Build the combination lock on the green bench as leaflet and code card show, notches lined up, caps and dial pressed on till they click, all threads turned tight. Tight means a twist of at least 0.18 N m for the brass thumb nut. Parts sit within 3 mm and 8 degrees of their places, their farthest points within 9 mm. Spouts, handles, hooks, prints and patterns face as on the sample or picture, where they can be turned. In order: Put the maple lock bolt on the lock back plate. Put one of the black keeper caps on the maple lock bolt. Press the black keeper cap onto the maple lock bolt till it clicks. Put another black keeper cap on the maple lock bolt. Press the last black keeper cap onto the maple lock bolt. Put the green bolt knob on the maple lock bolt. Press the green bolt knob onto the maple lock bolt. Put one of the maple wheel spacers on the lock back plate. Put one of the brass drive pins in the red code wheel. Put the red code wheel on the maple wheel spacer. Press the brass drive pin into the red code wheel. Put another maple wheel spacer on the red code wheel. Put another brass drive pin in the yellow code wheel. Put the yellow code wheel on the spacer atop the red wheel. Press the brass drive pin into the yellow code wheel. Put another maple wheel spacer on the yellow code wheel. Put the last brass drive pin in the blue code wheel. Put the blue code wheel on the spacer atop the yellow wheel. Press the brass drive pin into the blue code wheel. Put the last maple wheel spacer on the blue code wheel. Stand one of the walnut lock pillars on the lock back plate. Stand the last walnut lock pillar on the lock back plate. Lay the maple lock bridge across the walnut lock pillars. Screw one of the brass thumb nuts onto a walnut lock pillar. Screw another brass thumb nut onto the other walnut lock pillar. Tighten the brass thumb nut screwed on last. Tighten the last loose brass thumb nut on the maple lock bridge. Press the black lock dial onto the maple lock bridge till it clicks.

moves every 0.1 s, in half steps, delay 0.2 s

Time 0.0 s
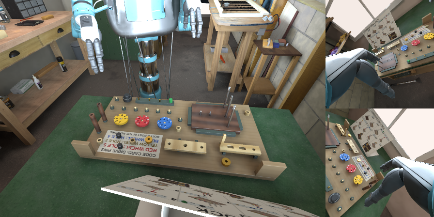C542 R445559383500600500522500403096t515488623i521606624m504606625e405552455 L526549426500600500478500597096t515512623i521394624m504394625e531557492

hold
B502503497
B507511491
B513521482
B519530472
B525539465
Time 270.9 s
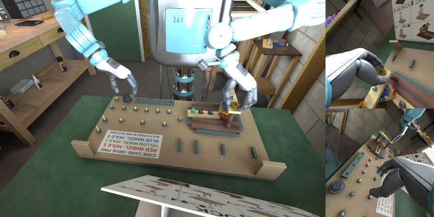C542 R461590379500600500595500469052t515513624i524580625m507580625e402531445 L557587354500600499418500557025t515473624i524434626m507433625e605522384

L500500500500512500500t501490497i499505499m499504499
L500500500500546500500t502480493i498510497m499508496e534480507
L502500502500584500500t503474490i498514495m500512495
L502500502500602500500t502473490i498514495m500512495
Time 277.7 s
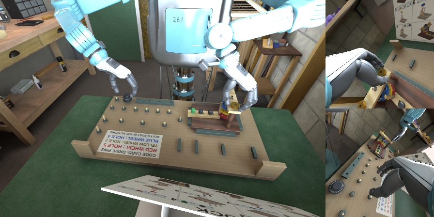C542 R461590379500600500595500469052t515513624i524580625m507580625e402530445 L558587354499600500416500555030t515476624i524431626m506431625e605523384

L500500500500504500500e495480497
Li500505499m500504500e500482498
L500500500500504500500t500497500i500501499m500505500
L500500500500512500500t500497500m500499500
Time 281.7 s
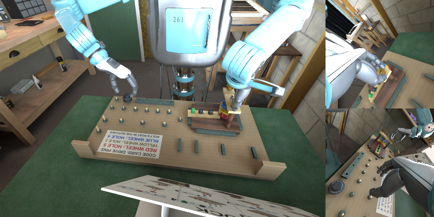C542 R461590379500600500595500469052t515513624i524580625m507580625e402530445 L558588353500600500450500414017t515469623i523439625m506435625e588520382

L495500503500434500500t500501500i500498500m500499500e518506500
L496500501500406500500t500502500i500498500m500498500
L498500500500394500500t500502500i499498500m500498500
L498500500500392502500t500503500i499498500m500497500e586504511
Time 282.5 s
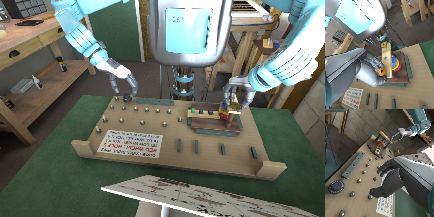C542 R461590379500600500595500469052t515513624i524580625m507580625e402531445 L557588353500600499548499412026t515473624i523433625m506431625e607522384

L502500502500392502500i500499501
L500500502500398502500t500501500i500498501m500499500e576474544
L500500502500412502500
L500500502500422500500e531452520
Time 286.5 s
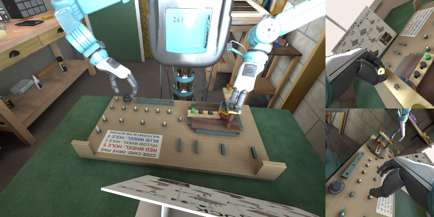C542 R461590379500600500595500469052t515513624i524580625m507580625e402531445 L558588354501600500544500590017t516469624i524438625m506436625e634511397

L500500500500552500500t499485495i499506498m499508497
L500500498500548500500t499487496m499508497e491494494
L499500496500546500500t499490497i499505498m500507497
L500500498500546500500t499486496i499506498m500507497e513552504
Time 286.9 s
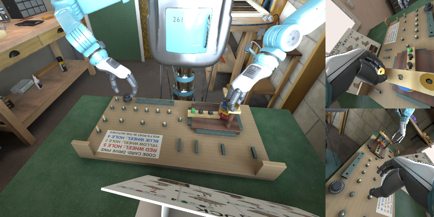C542 R461590379500600500595500469052t515513624i524580625m507580625e402530445 L558588354500600500583500556018t516470624i524438625m506436625e633503397

L500500498500548500500t500482495i498507498m500508497e509560502
L500500498500554500500t500478492i498509497m500510496e500562498
L500500498500576500500
L500500498500598500500t500479493
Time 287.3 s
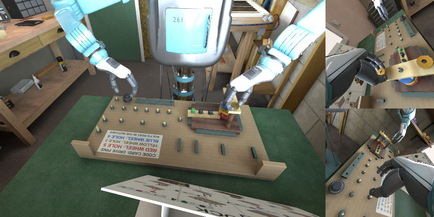C542 R461589379500600500595500469052t515513624i524580625m507580625e402530445 L558588354500600500597500525018t516470624i524438625m506437625e634512397

L500500498500608500500t499479493
L498500498500608500500
L498500498500608500500e400510457
L498500498500608498500t499480493
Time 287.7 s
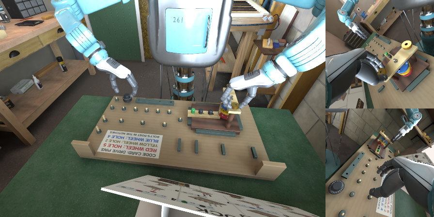C542 R461590379500600500595500469052t515513624i524580625m507580625e402531445 L558588354500600500592500462017t516470624i524438625m506437625e626521391

L498500498500608498500e389494467
L498500498500608498500t498481494m499510496
L496498499500610498500
L496500501500604498500e427492492
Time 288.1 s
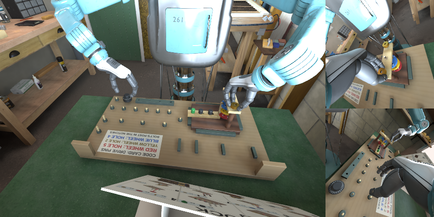C542 R461590379500600500595500469052t515513624i524580625m507580625e402530445 L558588354499600499548500412017t516469624i524438625m506437625e605522384

L496500501500590498500
L496498501500570498500t498483494m500509496
L496498501500540498500
Lt497483494i498509497
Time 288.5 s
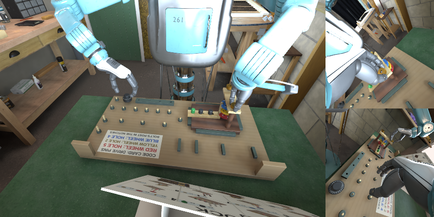C542 R461590379500600500595500469052t515513624i524580625m507580625e402530445 L558588353499600499468499405017t516469624i524437625m505436625e590521382

hold
Li498510497
L496500501500498498500t499489497i499507499m500507498
L496500501500492498500t500497500i500502500m500502500
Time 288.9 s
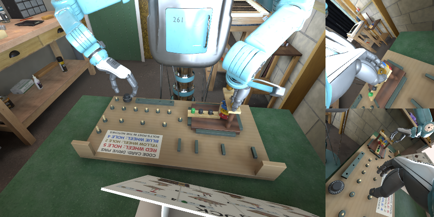C542 R461590379500600500595500469052t515513624i524580625m507580625e402531445 L558588353499600500452499412017t515469624i524437625m505436625e588520382

L498500502500474500500t500501500i500499500m500499500
L498500502500438500500t500501500e520506500
L498500502500408500500t500502499i499498499m500498499
L500500500500396500500t500502500i499498500m500498500
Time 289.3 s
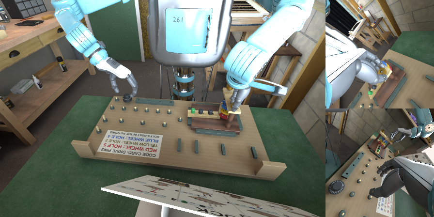C542 R461590379500600500595500469052t515513624i524580625m507580625e402530445 L558588353500600499456499410019t516470624i525436626m506435626e589521382

L500500500502396500500t500504500i499497500m500497500e580504513
L502500502502396500500i500497500
L502500502500394502500t500502500i500498500
L502500502500394502500t500501500e605492534
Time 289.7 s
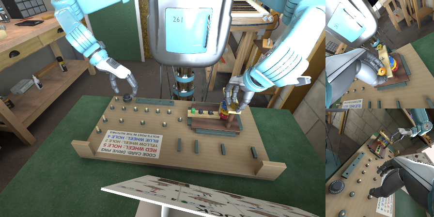C542 R461590379500600500595500469052t515513624i524580625m507580625e402530445 L557588353500600499529499404025t515473624i524433625m506433625e601522383

L502500502500394502500t500501500
L502500502500396500500m501499500
L502500502500400500500e576474544
L500500502498410502500
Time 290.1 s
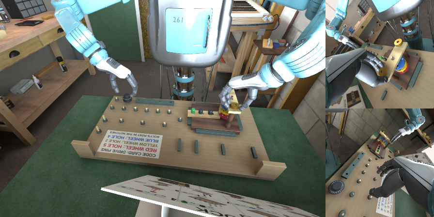C542 R461590379500600500595500469052t515513624i524580625m507580625e402531445 L558588353500600500588499452029t515475624i524431625m506431625e622521389

L500500502498422502500e533456522
L500500500500430502500
L500498500500438502500
L498500502500444502500e501468504
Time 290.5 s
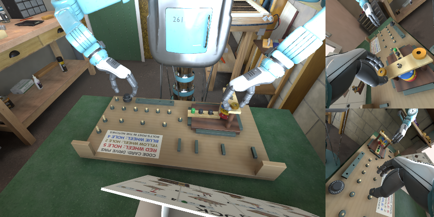C542 R461590379500600500595500469052t515513624i524580625m507580625e402530445 L558588354501600499599499510029t515475624i524431625m506430625e634514396

L498500502502446500500e503494504
L498500500502444500500
L500502498500434500500
L500500498498424500500
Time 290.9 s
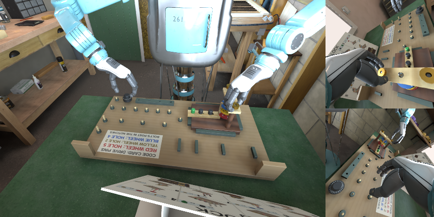C542 R461589379500600500595500469052t515513624i524580625m507580625e402530445 L558588354501600500583500556030t515475624i524431625m506430625e635507398

L500498498498412500500
L500498498498402502500e462524471
L498498498498396502500
L498498498498394500500
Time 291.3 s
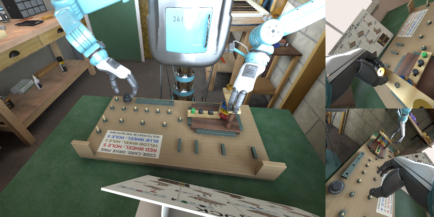C542 R461590379500600500595500469052t515513624i524580625m507580625e402530445 L558588354501600501542499591030t515475624i524431625m507430625e634515397

L500500498500394498500e414520456
L500502500502394498500
L498500500502404500500
L498502502500418500500e437516482
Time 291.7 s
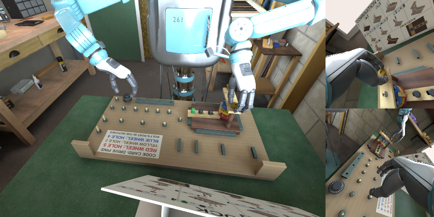C542 R461590379500600500595500469052t515513624i524580625m507580625e402531445 L558588354499600499477500597030t515475624i524431625m507430625e620519388

L500502502500444498500
Le478494494
L500500500
L500498498500500500500
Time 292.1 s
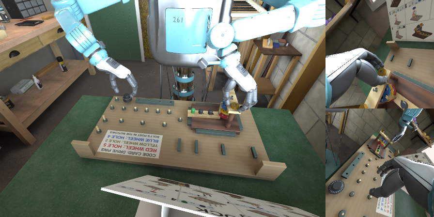C542 R461590379500600500595500469052t515513624i524580625m507580625e402530445 L558588354500600499423500563030t515475624i524431625m507430625e606523384

L500500500
Li500501500m500501500
Lt500496500i500505500m500505500
L500500500500502500500
Lt500496500i500506500m500505500
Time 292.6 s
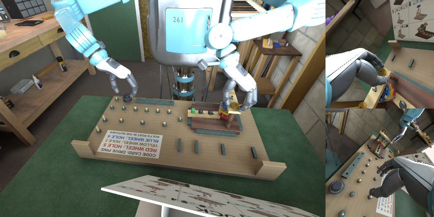C542 R461590379500600500595500469052t515513624i524580625m507580625e402530445 L557588354500600499419501559030t515475624i524431625m507430625e606522384

L500500500500502500500t500496500m500502500
L500502500500504500500t500495499i499504499m500504499
L500502500500506500500t501483495i498509497m499509496
L500500500500530500500t503472489i497514494m499514493
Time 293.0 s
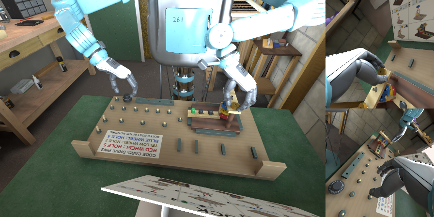C542 R461590379500600500595500469052t515513624i524580625m507580625e402530445 L558588354500600499420501560022t515472624i524436626m507435626e606522384

L500500500500570500500i498514495m499513494
L500500500500596500500i498515495m500513495e574472522
L502500500500604500500t502473489m500513495
L500500498502606500500
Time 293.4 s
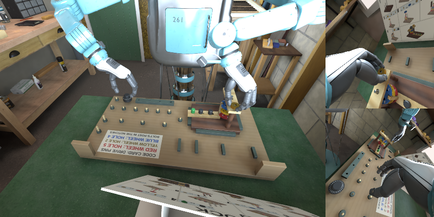C542 R461590379500600500595500469052t515513624i524580625m507580625e402530445 L557588354500600499431501572018t516469624i524437625m506437625e611521385

L500500498502606500500t500475490i497513495m500512495e578476542
L500500498500606500500t500477492i498512496m500511496
L500500500500606502500t499479493i498511497m500510497
L500500500500592502500t499481494i498510497m500509497e531468524
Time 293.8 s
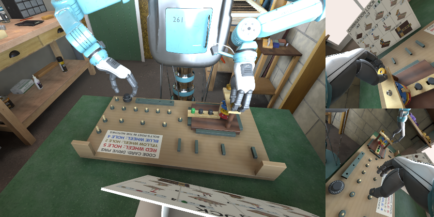C542 R461590379500600500595500469052t515513624i524580625m507580625e402531445 L558588354501600500510500600017t517469624i524438625m506437625e628515392

L500500498500570502500t499483494i498509497m500508496e503456505
L500502498500554500500t499485495i498508497m501507497
L500502500500550500500t499486496i498507498
L500500498500550500500t499483495i498508498
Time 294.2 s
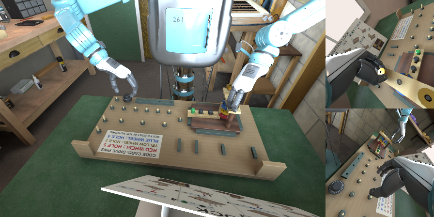C542 R461590379500600500595500469052t515513624i524580625m507580625e402530445 L558588354500600500569500573018t516470624i524438625m505437625e635508398

L499500496500546500500t500480494i498510497m500509497e495508495
L500500498500544500500t500480493
L500500498500546500500t500480494i499509497m500507497e513560504
L500500498500548500500t500482494e504562499
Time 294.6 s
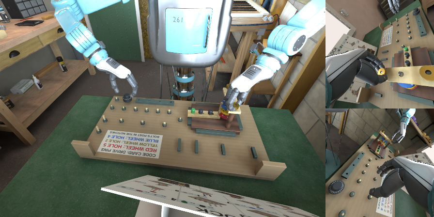C542 R461590379500600500595500469052t515513624i524580625m507580625e402531445 L558588354500600500589500545018t516471624i524438625m507438625e633504396

L502500498500564500500
L500500498500588498500t499483495i498508498m500506498
L500500498500602500500
L500500498500606502500
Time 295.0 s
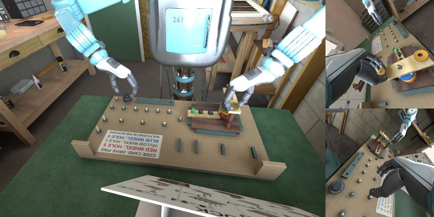C542 R461590379500600500595500469052t515513624i524580625m507580625e402531445 L558588354500600500600500508018t516470624i525438625m507437625e633516396

L498500498500608500500t498484495
L498502498500608498500t498485495e396510460
L498502498500608498500i498508497
L498500498500606498500t498486496e393494472
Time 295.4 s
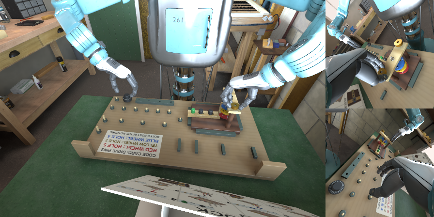C542 R461590379500600500595500469052t515513624i524580625m507580625e402531445 L558588354499600500584500446018t516470624i525437626m507437625e619523388

L498500498500606498500
L496500501500606498500
L496500501500598498500t498484495i498510497m499508497e435490492
L496500501500582498500
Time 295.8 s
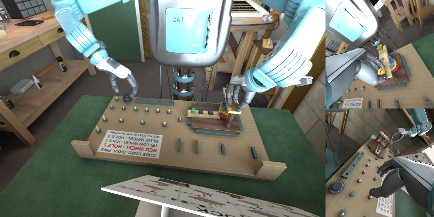C542 R461590379500600500595500469052t515513624i524580625m507580625e402530445 L558588353499600499522500403018t516470624i525437625m507437625e598522382

L498500500500554498500
L498500500500524498500
hold
hold
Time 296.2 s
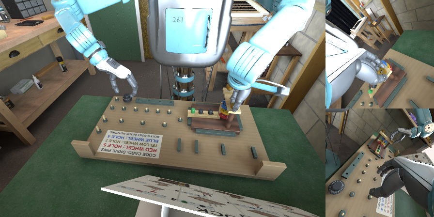C542 R461590379500600500595500469052t515513624i524580625m507580625e402531445 L558588353499600500457499410018t516469624i525437625m506437625e589520382

L496500501500492498500t498490497i498507498m500506498
L498500500500478498500t500498500i500502500m500501500
L498500500500448500500t500501500i500499500m500499500
L498500500500416500500t500501500i500499500m500499500e539508502
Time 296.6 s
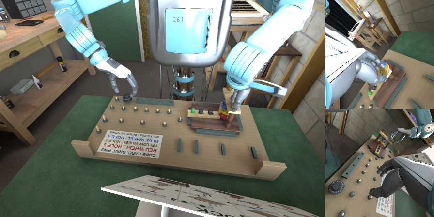C542 R461590379500600500595500469052t515513624i524580625m507580625e402531445 L558588353500600500456500410018t516469624i525437625m506436626e588520382

L500502502500400500500t500502500i499498500m500498500
L502500502500396500500t500502500m500497500
L502500502500396500500t500504500i500497500m500496500e591500515
L502500500500396502500t500502499i500497499
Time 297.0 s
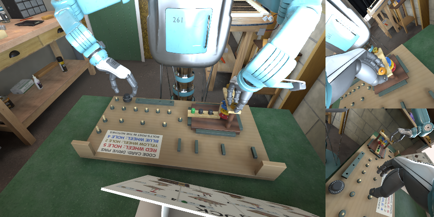C542 R461590379500600500595500469052t515513624i524580625m507580625e402531445 L557588353500600499507499400023t516472624i525434626m506434626e596522382

L502500502500398502500t500502500
L502500502502398502500e595490538
L500500502500396502500i499500500m500500499
L500500502500398500500t500501500
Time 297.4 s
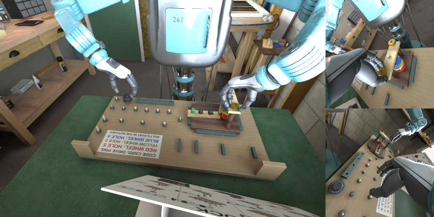C542 R461590379500600500595500469052t515513624i524580625m507580625e402531445 L558588353500600499574499433029t516474624i525431625m506431626e616522387

L500500502500408500500e560470537
L500500500498418502500e535454522
L500500500498428502500
L500498502500440502500
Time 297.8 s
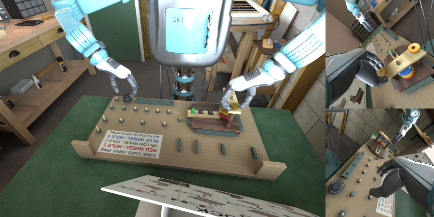C542 R461590379500600500595500469052t515513624i524580625m507580625e402530445 L558588353501600500600499500030t516475624i524431625m506431625e632517395

L498498502500450502500e489446498
L498500502500454500500
L498500500502454500500m501500500
L500502500502444500500
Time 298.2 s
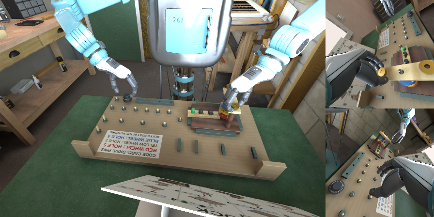C542 R461589379500600500595500469052t515513624i524580625m507580625e402531445 L558588354500600499590500544030t516476624i524431625m506431625e634506397

L502500498500432500500
L500498498498424500500
L500498498498414502500e480530484
L498500498498404502500
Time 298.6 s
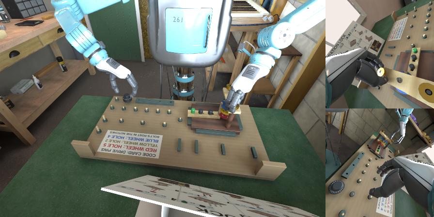C542 R461590379500600500595500469052t515513624i524580625m507580625e402530445 L558588354501600501565499576030t516476624i524431625m507431625e634508397

L498500498498396500500
L498500498500396500500e422520456
L500500500500396500500
L500500500500398498500e416520466
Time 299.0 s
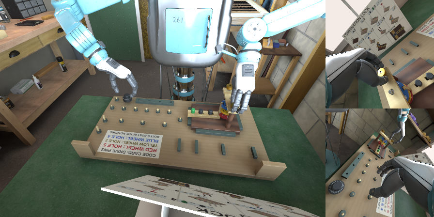C542 R461590379500600500595500469052t515513624i524580625m507580625e402531445 L558588354500600500503500600030t516476624i524431625m507431625e627514392

L500502500502410498500
L498500500502428500500
L498502502500458500500
L500500502
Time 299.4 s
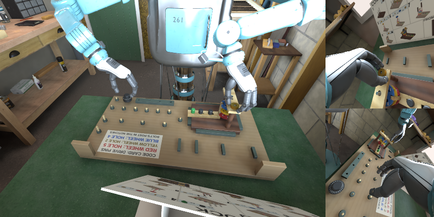C542 R461590379500600500595500469052t515513624i524580625m507580625e402530445 L558588353500600499436500577030t516476624i524431625m507431625e611519385

hold
L500500500
Lt500498500i500502500m500502500
Lt500493500i500504500m500504500
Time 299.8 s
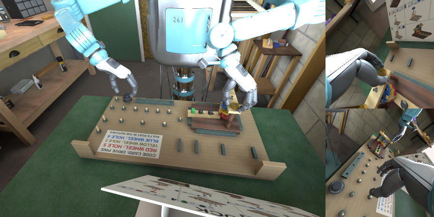C542 R461590379500600500595500469052t515513624i524580625m507580625e402531445 L558588354500600499423500564030t516476624i524431625m507431625e607521384

L500500500500502500500t500491500i500504500m500504500
Lt499496500i500504500m500505500
L500500500500502500500t499502500i500504500m499500500
L500500500500504500500i500505500
L500500500500512500500t500495499i500502500m500503499
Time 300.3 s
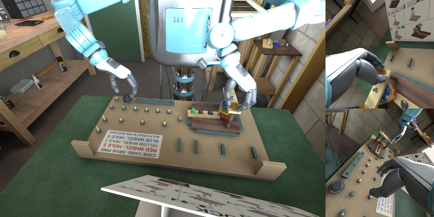C542 R461590379500600500595500469052t515513624i524580625m507580625e402531445 L557588354500600499424500565021t516470624i524435625m507434625e607521384

L500500500500546500500t501483495i499507497m500509497e532482508
L500502500502580500500t502481494i498507497m500509497
L502500500500598500500t502479493i498509496m499510496e577472528
L502500500500602500500t502477492i498510497m499511496
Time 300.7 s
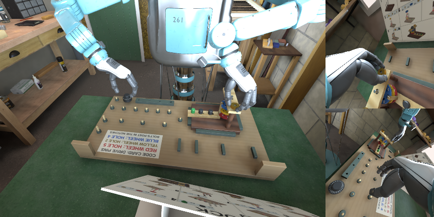C542 R461590379500600500595500469052t515513624i524580625m507580625e402531445 L557588354500600499435500576019t515470624i524437625m506435625e610519385

L502500500500602500500t501474490i498512496m500512495
L502500500500602500500t502472489i498513496m500513495e574478542
L502500500500602500500t502470488i498513495m500514494
L502500498500598500500
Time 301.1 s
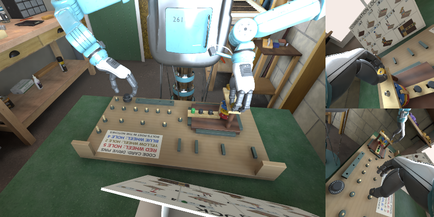C542 R461590379500600500595500469052t515513624i524580625m507580625e402530445 L557588354500600500493500600017t516469624i524438625m506436625e626514391

L502500498500578502500t501471488e517468515
L502500498500558502500
L500500498500546500500e487460494
Re500498500 L502500498500544500500
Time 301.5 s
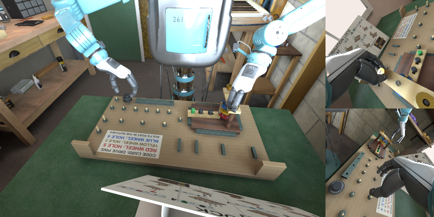C542 R461590379500600500595500469052t515513624i524580625m507580625e402531445 L558588354500600500565500576017t516469624i524438625m506436625e635509397

L501500496500542500500e482474491
L501500494500540500500e502518498
L499500494500542500500
L499500494500544500500
